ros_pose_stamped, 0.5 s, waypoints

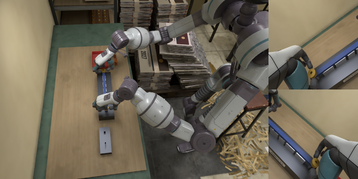R 760 -140 86, 1 -1 -100, 98 20 1, 20, tips 24 29 134, 26 84 135, 9 55 81. L 769 151 87, 0 -1 -100, -100 10 0, 20, tips 25 -30 134, 26 -85 135, 9 -55 81. Camera 774 794 1126, -14 -59 -80, -99 16 6
right_pose: {position: {x: 0.7603, y: -0.1397, z: 0.0857}, orientation: {x: 0.631, y: 0.776, z: -0.001, w: 0.006}}
right_gripper: {position: 0.0201}
right_thumb: {thumb_x: 0.0239, thumb_y: 0.0290, thumb_z: 0.1341}
right_index: {index_x: 0.0263, index_y: 0.0843, index_z: 0.1349}
right_middle: {middle_x: 0.0088, middle_y: 0.0547, middle_z: 0.0806}
left_pose: {position: {x: 0.7693, y: 0.1510, z: 0.0866}, orientation: {x: 0.672, y: -0.741, z: 0.004, w: 0.003}}
left_gripper: {position: 0.0195}
left_thumb: {thumb_x: 0.0246, thumb_y: -0.0302, thumb_z: 0.1344}
left_index: {index_x: 0.0256, index_y: -0.0852, index_z: 0.1351}
left_middle: {middle_x: 0.0087, middle_y: -0.0551, middle_z: 0.0810}

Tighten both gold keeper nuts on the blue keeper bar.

right_pose: {position: {x: 0.7634, y: -0.1389, z: 0.0865}, orientation: {x: 0.295, y: 0.955, z: 0.005, w: 0.005}}
right_gripper: {position: 0.0138}
right_thumb: {thumb_x: 0.0239, thumb_y: 0.0367, thumb_z: 0.1337}
right_index: {index_x: 0.0247, index_y: 0.0855, index_z: 0.1351}
right_middle: {middle_x: 0.0088, middle_y: 0.0545, middle_z: 0.0925}
left_pose: {position: {x: 0.7677, y: 0.1511, z: 0.0873}, orientation: {x: 0.901, y: -0.435, z: 0.004, w: -0.003}}
left_gripper: {position: 0.0115}
left_thumb: {thumb_x: 0.0243, thumb_y: -0.0349, thumb_z: 0.1327}
left_index: {index_x: 0.0258, index_y: -0.0791, index_z: 0.1343}
left_middle: {middle_x: 0.0087, middle_y: -0.0541, middle_z: 0.0927}
